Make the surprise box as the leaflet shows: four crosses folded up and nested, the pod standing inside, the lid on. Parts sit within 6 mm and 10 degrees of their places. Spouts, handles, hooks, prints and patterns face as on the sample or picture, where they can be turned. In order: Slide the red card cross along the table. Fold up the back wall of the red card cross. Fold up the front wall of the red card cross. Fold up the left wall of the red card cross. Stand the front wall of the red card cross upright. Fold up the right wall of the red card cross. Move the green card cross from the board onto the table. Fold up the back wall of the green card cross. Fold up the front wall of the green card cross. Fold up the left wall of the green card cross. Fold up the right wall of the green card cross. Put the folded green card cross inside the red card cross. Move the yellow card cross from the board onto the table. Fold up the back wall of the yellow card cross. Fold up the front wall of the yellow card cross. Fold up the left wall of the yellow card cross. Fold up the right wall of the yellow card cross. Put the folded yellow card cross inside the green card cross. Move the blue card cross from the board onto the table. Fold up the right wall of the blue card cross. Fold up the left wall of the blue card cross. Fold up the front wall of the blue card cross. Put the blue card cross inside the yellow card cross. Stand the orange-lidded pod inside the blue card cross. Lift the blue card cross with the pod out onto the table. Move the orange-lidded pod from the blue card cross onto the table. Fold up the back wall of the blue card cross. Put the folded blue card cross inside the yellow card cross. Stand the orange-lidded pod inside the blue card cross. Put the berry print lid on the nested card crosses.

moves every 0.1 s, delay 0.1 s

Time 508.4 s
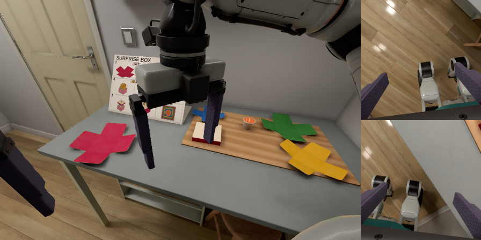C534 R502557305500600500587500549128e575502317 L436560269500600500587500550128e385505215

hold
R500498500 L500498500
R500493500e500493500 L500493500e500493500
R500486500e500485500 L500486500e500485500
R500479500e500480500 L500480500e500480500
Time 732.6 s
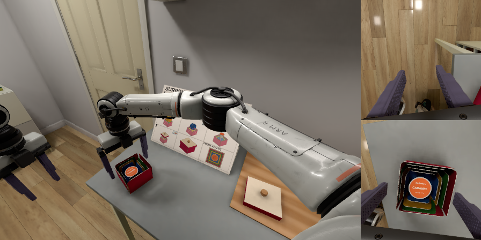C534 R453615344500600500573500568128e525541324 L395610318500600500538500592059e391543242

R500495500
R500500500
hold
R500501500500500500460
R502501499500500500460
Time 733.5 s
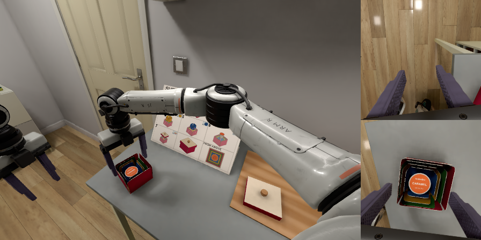C534 R455615343500600501573500568100e527540325 L395610318500600500538500592059e391543242

R511503494500500500460
R509506496500500500460
R505508497500500500460
R503508498500500499460
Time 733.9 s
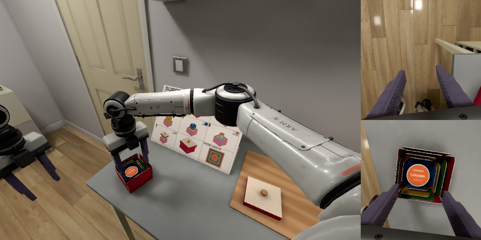C534 R459617341500600500573500568062e533541327 L395610318500600500538500592059e391543243

R501506499500500500460
R500504500500500500474
R500503500
R500504500
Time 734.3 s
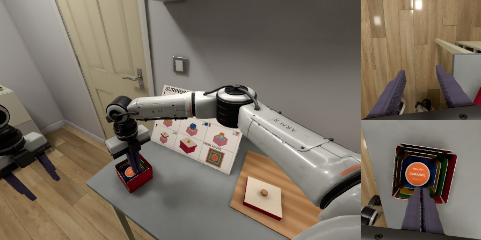C534 R460619340500600500574500568003e533542327 L395610318500600500538500592059e391543242

R500505500
hold
L501500500500501500485
R501500498 L503501501501505499500
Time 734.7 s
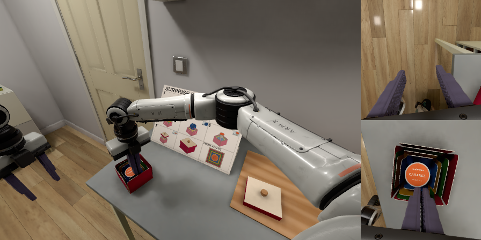C534 R460621340500600500573500568003e533543327 L395610318500600500539500592059e391543242

R503500496 L507502502502510498500
R504500496 L513503503504519497500
R504500496 L518504504505527496500
L521505504506530496500
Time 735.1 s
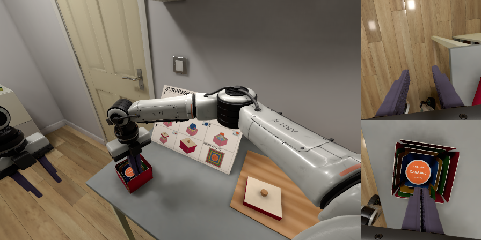C534 R461621339500600500573500568003e535543327 L399611319504600504558495581044e390545241

R501499500 L522505505508532496500
R500491502499500500500 L522506505509532497500e495505492
R501483507498500502500 L522506505509532498500
R508486522494500506500 L522505506510532499500
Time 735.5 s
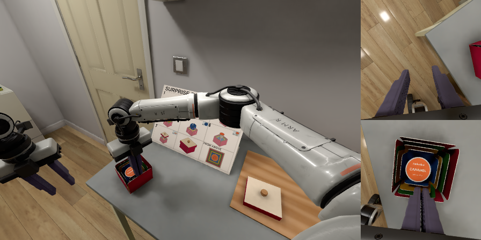C534 R462618339500600499573501568003e536541328 L409614321512599512589484543044e388548238

R515494536490500510500 L522505506511532499500
R518500541489500512500 L522505506512532499500
R517503539489500512500 L522506505512531500500
R511516528492500509500 L522506505513531501500
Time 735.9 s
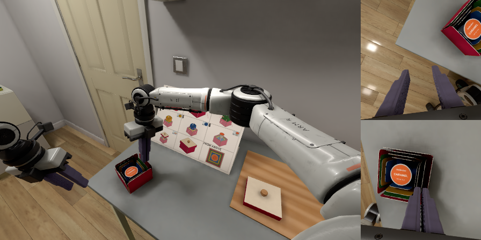C534 R467616352487598487572518567003e544544329 L417616323520596519598479499044e387552236

R504530514496500505500 L522505505514531502500e499508497
R497536503499500502500 L521505506514530503500e499507496
R495533498500500501500 L522507506514529503500e501509498
R496524497 L525509510513525502500e504511501
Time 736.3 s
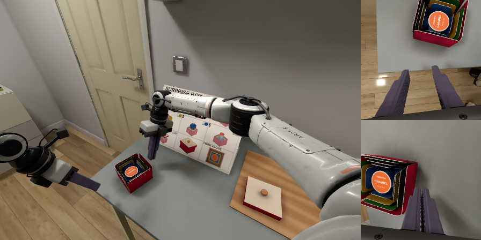C534 R470626360477595479570531564003e543552328 L427618325528592527586488451044e387555235

R498515498 L525511513511519502500
R498510498 L521512514506511502500
R496507497 L516511513
R496504496 L510508509
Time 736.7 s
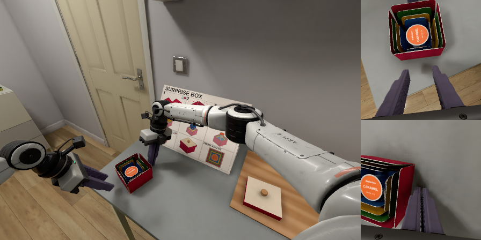C534 R468635358477595479570531564003e541556327 L439623331534589531568500426044e392561239

R496501496 L506505506
L503502503501500500500
R499500499
hold
